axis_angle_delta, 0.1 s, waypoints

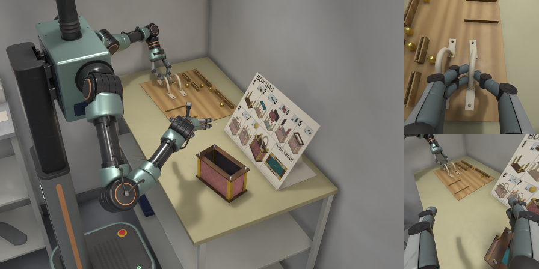R 412 -152 216, 50 71 -50, 82 -58 0, 126, tips 0 -75 146, 12 74 147, -12 74 147. L 543 421 70, 2 -62 -78, -100 -2 0, 6, tips 0 12 145, 12 -12 147, -12 -12 147. Base. Camera -200 -1397 1251, 37 69 -62, 89 -46 1

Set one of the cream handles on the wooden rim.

right position: 0.0 -0.1 0.0; index: 0.0 0.0 0.0
left position: 0.0 0.0 2.6; rotation: 0.41 0.54 0.73 0.7; gripper: 0.0; thumb: 0.0 -0.6 -0.3; index: 0.0 0.5 -0.2; middle: 0.0 0.5 -0.2
base: 0.0 0.0 0.0
